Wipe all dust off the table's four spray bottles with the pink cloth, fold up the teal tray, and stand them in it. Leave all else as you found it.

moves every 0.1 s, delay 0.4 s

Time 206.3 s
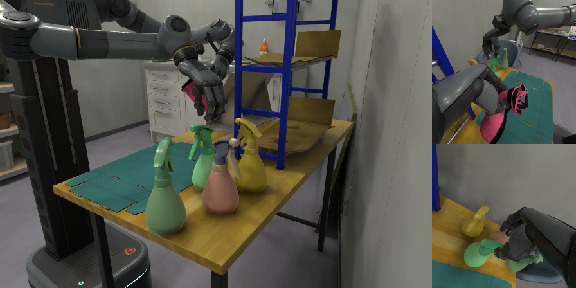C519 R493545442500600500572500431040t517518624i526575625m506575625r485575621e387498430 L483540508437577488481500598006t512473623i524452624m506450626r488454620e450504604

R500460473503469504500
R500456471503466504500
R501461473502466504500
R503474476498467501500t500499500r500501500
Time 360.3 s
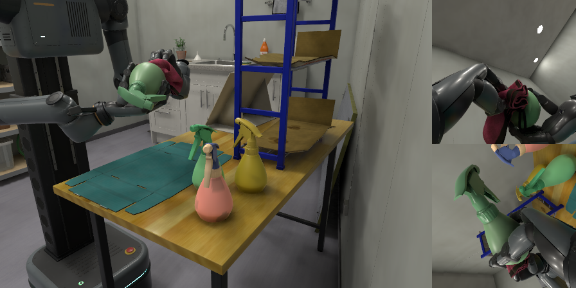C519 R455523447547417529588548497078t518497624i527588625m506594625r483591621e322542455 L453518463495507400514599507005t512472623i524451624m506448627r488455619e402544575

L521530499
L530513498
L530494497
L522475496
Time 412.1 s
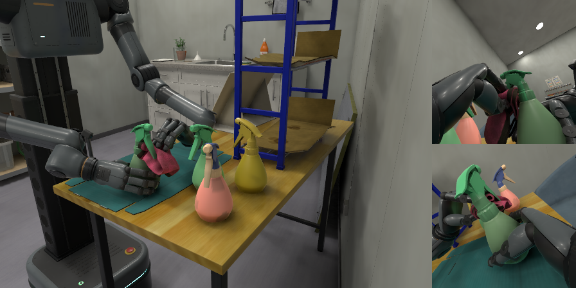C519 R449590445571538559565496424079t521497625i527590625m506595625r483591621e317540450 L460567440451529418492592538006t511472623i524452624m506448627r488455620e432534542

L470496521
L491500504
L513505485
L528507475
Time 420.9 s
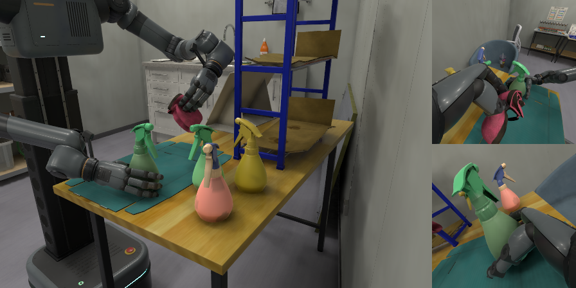C519 R449591445571538559565496424096t517482619i529610622m506612621r481614617e317540451 L472548479436576489484500599005t509473623i523454623m506449626r488454620e456513586

R498499498 Lt509481496i499508497m500509496r500500501
R495498496 Lt509480495i499509496m500510495r500501500
R490497492 Lt509476493i499512494r500502499
R485496488 Lt509472491i499514493m500512493
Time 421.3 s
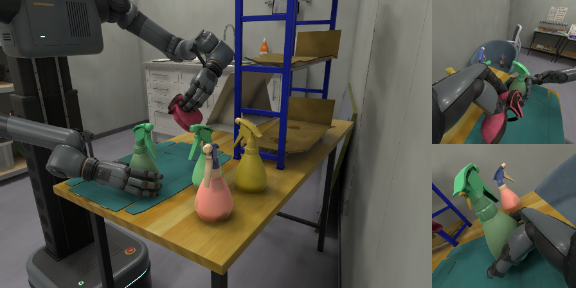C519 R449591445571538559565496424096t517482619i529609622m506612621r481613618e317540451 L472548479436576489483500599006t509474623i523454624m506449626r488454620e456513586

R481492485 Lt510469490i499515493m500513493r500502498
R478489482 Lt511466487i499517491m500514492r500503498
R478483482 Lt511463485i498519490
R480478484
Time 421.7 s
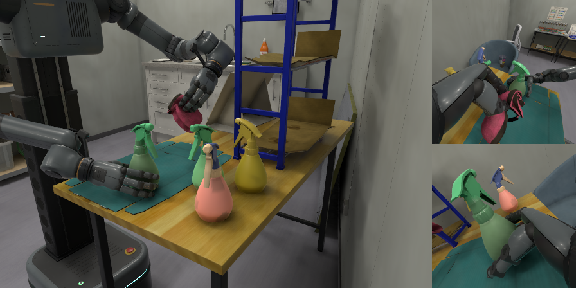C519 R446590443571538559565496424096t517482619i529609622m506612621r481613618e315538449 L472548479436576489484500599006t509474623i523454623m506449627r488454620e456513586

R487482490
R495491496
Lt511466488i499516492r500502499
Lt510473492i499512494m500511494r500501500
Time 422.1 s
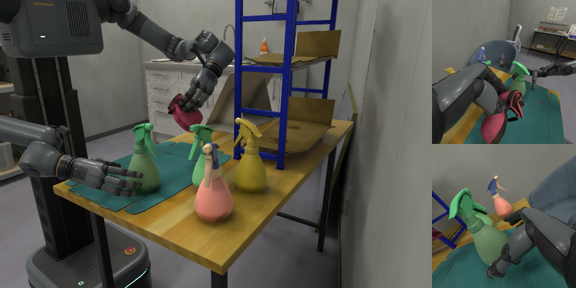C519 R436583434571538559565496424096t517482619i529609622m506612621r481613618e305531441 L472548479436576489484500599005t509473623i523454623m506449626r488454620e456513586

Lt509481496i499508497m500509496r500501500
Lt509481496
Lt509478494i499510495m500510494e498504498
Lt509474492i499513494m500511494r500502499e490516494
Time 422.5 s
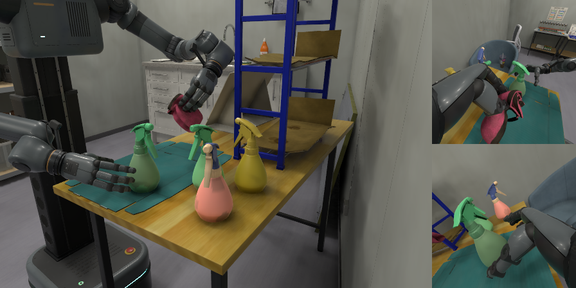C519 R434581433571538559565496424096t517482619i529609622m506612621r481613618e303530440 L472548479436576489483500599006t509474623i523454623m506449626r488454620e456513586

Lt510470490i499515493m500512493e484525488
L499500500t510467489i499517492m500513493r500503499e481528484
Lt511464486i499518491m500514492r500503498e480527481
Le480525479
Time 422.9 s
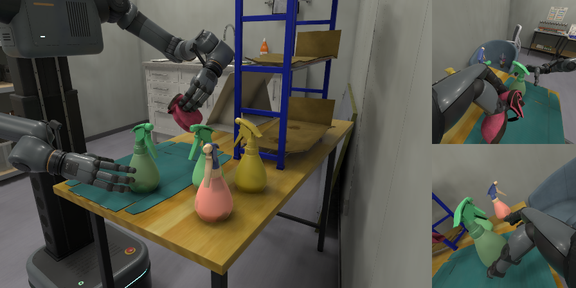C519 R434581433571538559565496424096t517482619i529609622m506612621r481613618e303530440 L472548479436576489484500599006t509474623i523453624m506449626r488454620e455513586

Lt511467488i499515492m500513493r500502499e479523476
Lt510474493i499511495m500511495r500501500e479521474
L499500499t509478495i499509496m500510495e485513480
Lt510474492i499512494m500511494e494505491
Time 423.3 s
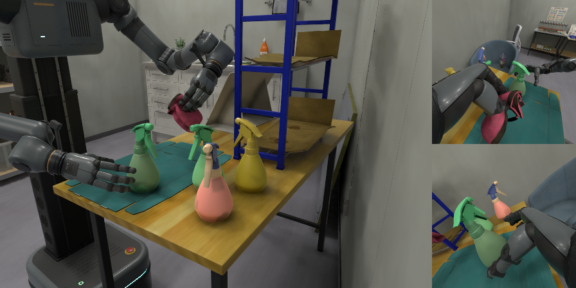C519 R434581433571538559565496424096t517482619i529609622m506612621r481613618e303530440 L472548479436576489483500599005t509474623i523455623m506449626r488455620e445527578

Lt510470490i499514493m500512493r500502499
R500500500 Lt510467489i499516492m500513493
Lt511464486i499518490m500514492r500503498
Lt511463485i498519490
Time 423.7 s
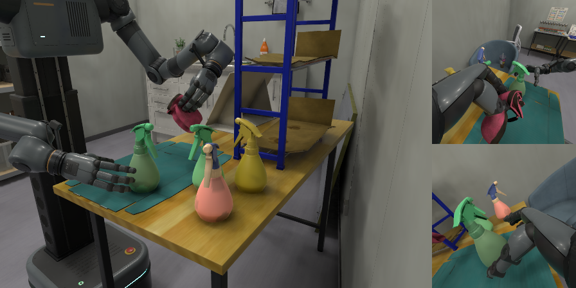C519 R434581433571538559565496424096t517482619i529609622m506612621r481613618e303529440 L472548479436576489483500599006t509474623i523454623m506449627r488454620e439533570

R500499499500499500500t500502501i500497501m500499501r500498501
R500490496498497501500t500507504i499490503m500493503r501492503
R500478492496493503500t500511505i499487502m500489503r501488503 Lt511465487i499517491
R500463487493489505500t500511504i499490500m500489502r501489502 Lt510472491i499513493m500512493r500501499
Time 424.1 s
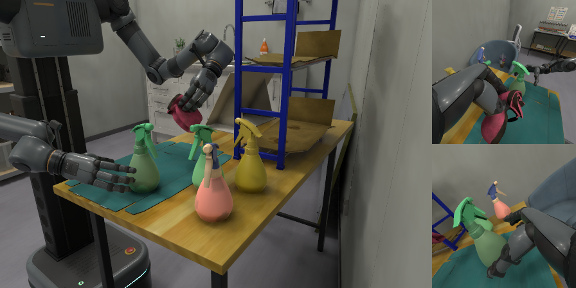C519 R434581433571538559565496424096t517482619i529609622m506612621r481613618e303529439 L472548479436576489483500599005t509474623i523454623m506449626r488454620e439533570

R501452483491486506500t500510502i499493499m500490501r501490501 Lt509479495i499509496m500509495
R501448481491484507500t500509500i499493499m500488500r501489500e505446448 Lr500501500
R502446481490484507500t500511500i500496500m500488500r501489500e509441451 Lt509476493i499512494m500511494r500501500
R502446482490484507500t500505500i500501500m500501500r500495500e510448464 Lt510472491i499513493
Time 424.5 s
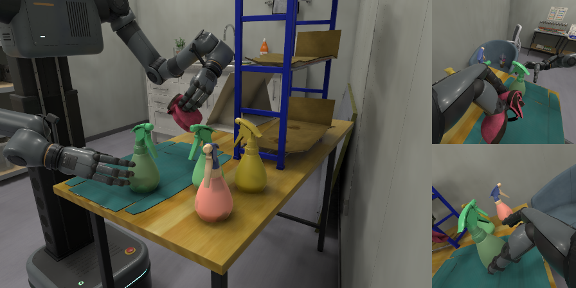C519 R434572430564544563572494431091t517491623i528594626m506602624r483601621e302523432 L472548479436576489483500599006t509474623i523454623m506449627r488454620e439533570

R501446482490483508500t500509501i500494500m500498500r500496500 L500500501t510468489i499515492m500513493r500503499
R499447487489482507500t500501500i500499500m500498500r500499500 Lt511466487i499517491m500514492
R496451492487481505500t500502500i500498500r500498500 Lt511463485i498519490m500515492r500504498
R490455500484477503500t500504500i500497500m500499500
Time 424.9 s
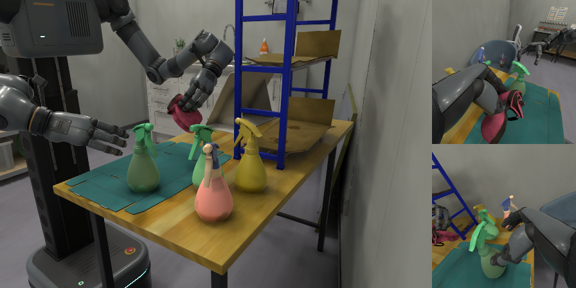C519 R434553423546558567585494447071t517502624i527588625m506590625r484590621e304506416 L472548479436576489483500599006t509474623i523454623m506449626r487454620e439533570

R485459508481473502500t500517499i499490499m500496499
R484466516478470500500t500498500i500501500m500499500
R487475523477469498500t500495499m500499500
R498490525479470497500
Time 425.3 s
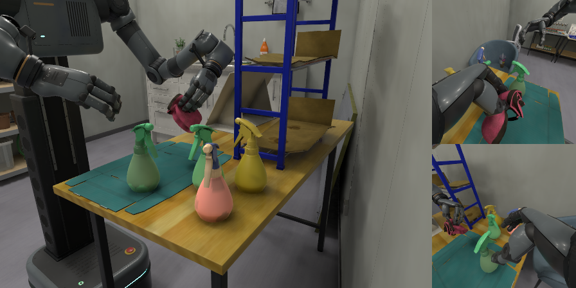C519 R431530419519576563597494478065t517506624i527586625m506589625r484588621e309489407 L472548479436576489483500599005t509473623i523454623m506449626r488455620e439533570

R511505524482472496500
R524519525484472495500 Lt511465487i499518491m500514492r500502499
R532528526485473494500 Lt510472491i499514493m500512493r500501499
R536532527486473494500 Lt509480495i499509496m500510495
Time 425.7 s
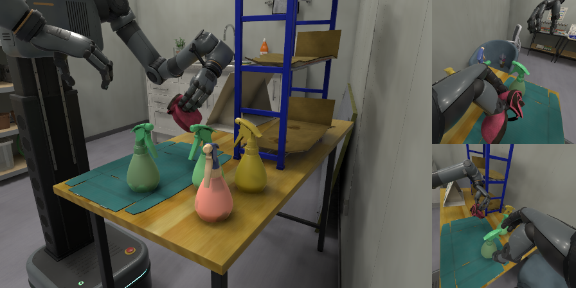C519 R425520427498593538597492523064t517507624i527586625m506587624r484587621e313485404 L472548479436576489483500599005t509473623i523454623m506449627r488455620e439533570

R535532526486474494500 Lt509481496i499508497m500509496r500501500
R529526522488478494500 Lt509479495i499509496m500510495r500501500
R521519516492484495500 Lt509475493i499511495m500511494
R511510508496492497500 Lt510471491i499513494m500511494r500502499
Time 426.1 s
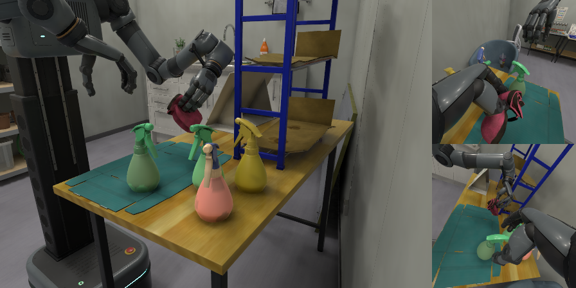C519 R435529435495598517582494557065t517506623i527587625m506587624r484587621e328492403 L472548479436576489483500599006t509474623i523454623m506449626r488454620e439533570

R503504502 Lt510468489i499514493m500512493
Lt511465487i499516491m500513492r500503498
R499500500500500500500 Lt511462485i499518490m500514492
hold
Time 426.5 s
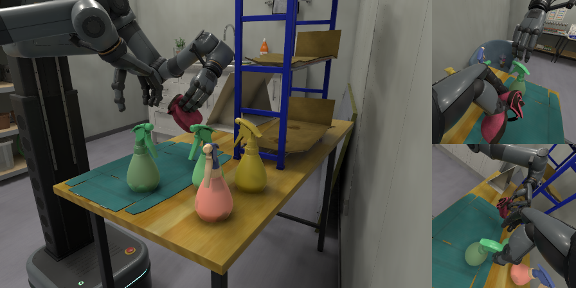C519 R447539443499600500561500579065t517506623i527587625m506587624r484587621e347499407 L472548480436576489483500599006t509475623i523455623m506449626r488454620e439533570

Rt500502500
R500506500500499500500t500507500i500496500m500495500r500495500 Lt510470490i499515493m500512493r500502499
R500516500500496500500 Lt509477494i499510495m500510495r500501500
R500525500500496500500t500506500i500496500m500495500r500495500e502506503 Lt509481496i499508497m500509496
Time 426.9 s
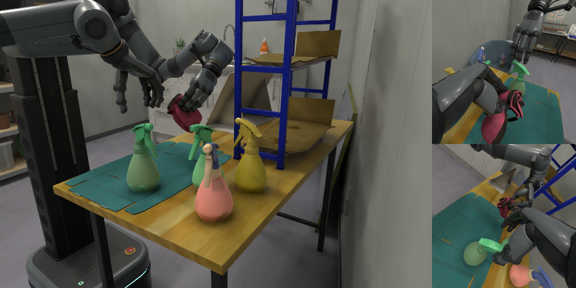C519 R447539443500600500561500580065t517506623i527587625m506587624r484587621e347499407 L472548479436576489483500599005t509473623i523454623m506449626r488454620e439533570

R500530500t500505500i500496500m500495500r500495500e500508503 Lr500501500
R500529500i500496500m500495500r500495500
R500525500t500504500i500495500m500495500r500495500 Lt509477494i499511495m500510494r500501499
R499519500t500503500i500495500m500495500r500495500 Lt509473492i499513494m500511494r500502499
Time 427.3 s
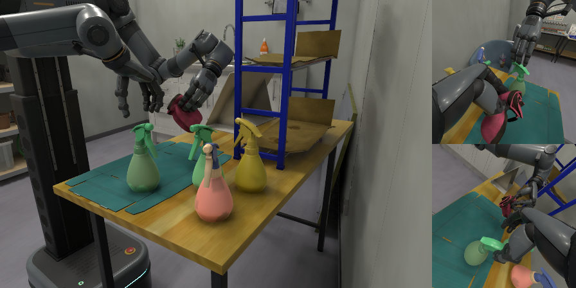C519 R447544443500600500558500582055t517512623i527583625m506583625r484583621e347500407 L472548479436576489483500599006t509474623i523455623m506449626r488454620e439533570

R499514500t500503500i500495500m500495500r500495500 Lt510470490i499515493m500512493
R500508500t500503500i499495500m500495500r500495500 Lt510467488i499516492m500513493r500503499
Rt500503500i499494500m500495500r500495500 Lt511463486i499517491m500514492r500503498
Rt499503500i499494500m500495500r500495500 Lt511462485i499518490
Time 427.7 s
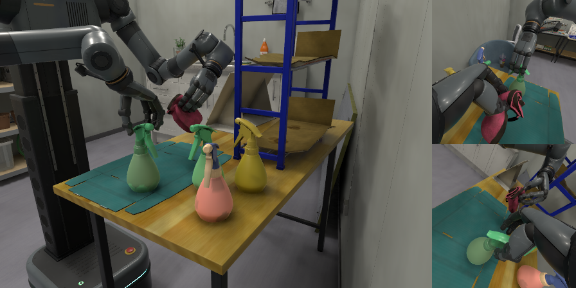C519 R447557443499600500557500582044t517517623i526578625m506577625r485577621e348504409 L472548479436576489483500599006t509474623i523454623m506449626r488454620e439533570

Rt499503500i499494500m500495500r500495500 Lt511466487i499516491m500513492
Rt500503500i499494500m500495500r500495500 Lt510473492i499512494m500511494r500501499
Rt500504500i499494500m500495500r500495500 Lt509481495i499508496m500509495r500501500
Rt500504500i499494500m500495500r500495500 Lt509478494i499511495m500510495r500501500
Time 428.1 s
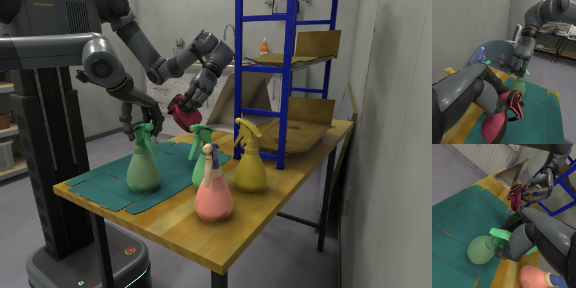C519 R447559443500600500557500582034t517520623i526571625m506570625r485570621e348505410 L472548479436576489483500599005t509474623i523454623m506449626r488454620e439533570

Rt500504500i499494499m500495500r500494500 Lt509474492i499513494m500511494
Rt500504500i499493499m500495500r500494500 Lt510471491i499515493m500512494r500503499
Rt500504500i499494500m500495500r501494500 Lt510467489i499517492m500513493
Rt500504500m500495500r501494500 Lt511464486i499518490m500514492r500503498
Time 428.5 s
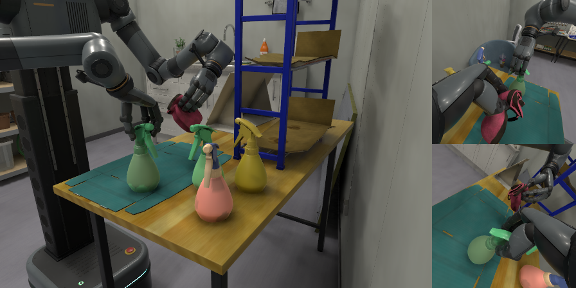C519 R447559443500600500557500582023t517524623i525563625m506564625r486564621e348505410 L472548479436576489483500599006t509474623i523453624m506449627r487454620e439533570

Rt500499500i500501500m500495500r501494500 Lt511462485i499518490m500515492r500503498
Rm500494500r501494499 Lt511466488i499516492m500513493
Rt501511498i499493498m500498499r500498499 Lt510473492i499512494m500511494r500501499
Rt502526492i499485495m500496497r500498499 Lt509481495i499509496m500509495
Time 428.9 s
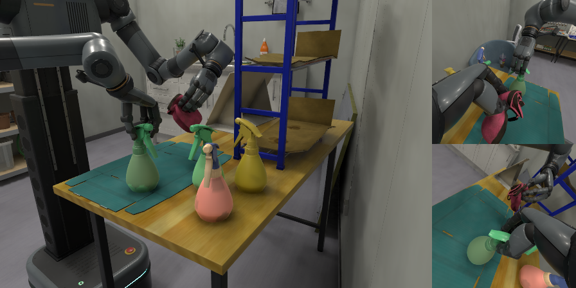C519 R447559443500600500557500582015t516527624i524558625m506558625r487557621e348505410 L472548479436576489483500599005t509474623i523455623m506449626r488455620e439533570

Rt504537485i498479491m500493495r500497499 Lt509481496i499507497r500501500
Rt504537484i498478490m500491495r500496498 Lr500501500
Ri498477490m500490495r500495498 Lt509477494i499509496m500509495
L498501500499500500500t510473492i499511494m500511494r500502499
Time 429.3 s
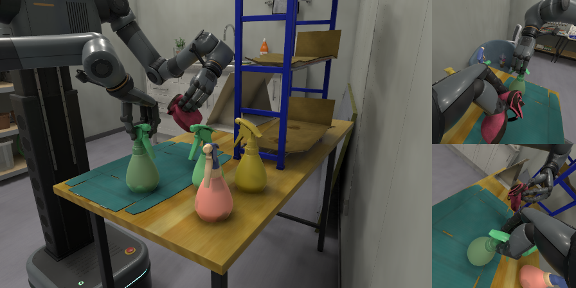C519 R447559443500600500557500582012t517528624i524557625m506556625r487554621e348505410 L472548479436576489483500599006t509474623i523455623m506449626r488454620e439533570

R500498501 L494503499494500498500t510469490i499513493
R499496500500496500500 L488506498488500497500t510466488i499516492m500513493
R497496499500488499500 L483508497483500496500t511464486i499518490m500514492r500503498
R494497499500477499500 L480510497480499495500t511463486i498519490m500515492
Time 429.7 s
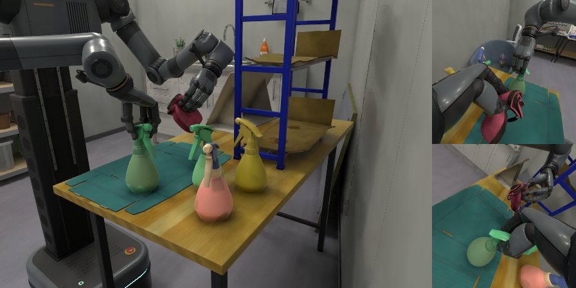C519 R447559443500600500557500582011t516529623i524557625m506556624r487554621e348505410 L472548479436576489483501599006t509474623i523454623m506449626r488454620e438534570

R492498498500466500500 L478511497478499494500
R491498497500459500500 L477513497477499494500
R490499497500456500500 L477514496476500494500
R489500498500455501500 L477514496476500494500t510464485
